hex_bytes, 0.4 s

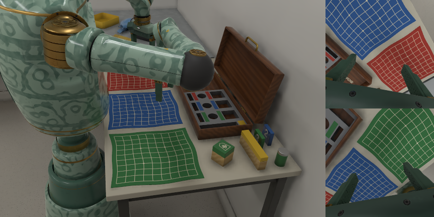R 16 532 896, -1 100 -1, -39 -1 -92, 94. L -77 516 1203, 0 100 0, -75 0 67, 94. Base. Camera 1537, 1 56 83, 100 -1 0

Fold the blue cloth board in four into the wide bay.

6BA79597F7EF801B1E37D84281E9B98007F953C37D800800800
